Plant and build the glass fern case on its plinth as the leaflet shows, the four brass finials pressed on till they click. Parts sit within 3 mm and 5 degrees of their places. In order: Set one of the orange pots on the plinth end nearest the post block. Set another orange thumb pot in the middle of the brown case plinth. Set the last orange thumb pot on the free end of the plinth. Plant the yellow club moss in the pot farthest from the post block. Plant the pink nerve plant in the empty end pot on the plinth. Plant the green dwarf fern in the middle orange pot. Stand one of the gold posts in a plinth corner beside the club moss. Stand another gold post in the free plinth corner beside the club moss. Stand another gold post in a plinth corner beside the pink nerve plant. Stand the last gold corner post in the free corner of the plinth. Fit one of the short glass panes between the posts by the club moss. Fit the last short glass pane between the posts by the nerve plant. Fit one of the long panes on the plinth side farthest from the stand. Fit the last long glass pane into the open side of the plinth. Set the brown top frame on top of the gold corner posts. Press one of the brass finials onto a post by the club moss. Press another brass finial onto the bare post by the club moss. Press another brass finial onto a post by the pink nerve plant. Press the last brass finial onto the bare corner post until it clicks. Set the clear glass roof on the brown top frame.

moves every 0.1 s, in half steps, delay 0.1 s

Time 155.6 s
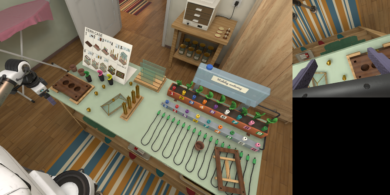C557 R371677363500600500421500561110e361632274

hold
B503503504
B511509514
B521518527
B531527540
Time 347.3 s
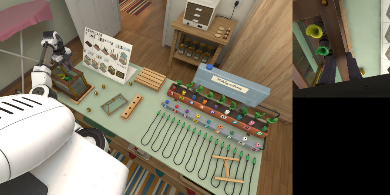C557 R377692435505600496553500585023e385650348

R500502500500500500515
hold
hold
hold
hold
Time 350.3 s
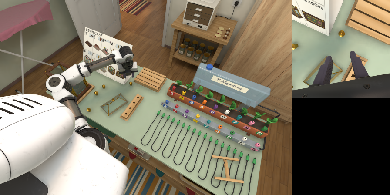C557 R483696415499598521600500505038e405648364

R607518481508526499500
R608518480508526499500
R606520479508528499500
R607520481508528499500e569510526
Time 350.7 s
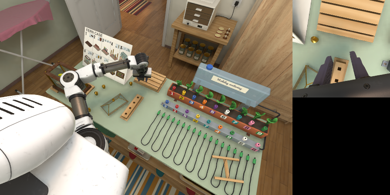C557 R506700411503596526599501485038e419650371

R607520481507526497500e572506523
R607518481507526497500e575506519
R594518482507524497500e566508514
R576514485506520498500
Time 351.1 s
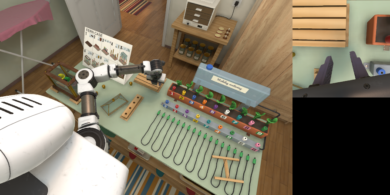C557 R529704407510595530594501466038e435651375

R550508491504514499500
hold
R504500500
hold
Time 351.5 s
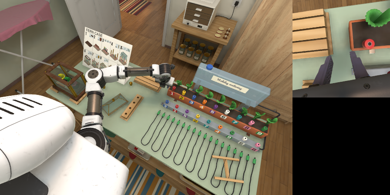C557 R537705405513594531591501458038e440652376

R500500500
B499502504
B497510517
B493520535
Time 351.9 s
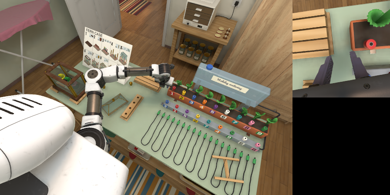C557 R533706408513594532592501460038e436652377

B490528549
B488531556
B489530554
B491525544
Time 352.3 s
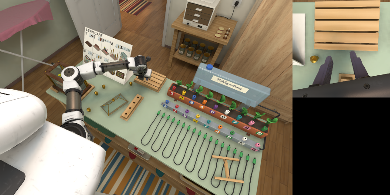C557 R492705426508594533597501475038e401652380

B495516529
hold
hold
hold
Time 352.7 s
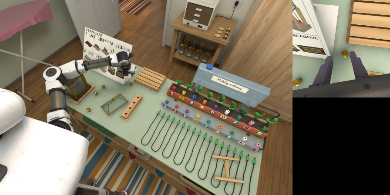C557 R478705430507594533598500480038e389652380

hold
hold
hold
hold
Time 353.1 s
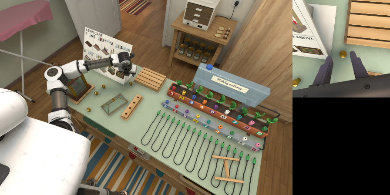C557 R478705430506594533598501480038e389652380

R500530500
R498558500
R498572500
R500570500
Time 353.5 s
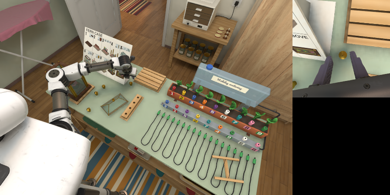C557 R478715430506594533598501480038e389658380

R500562498e500526502
R500552500e502520502
R498540500e500514500
R500532500e502516502
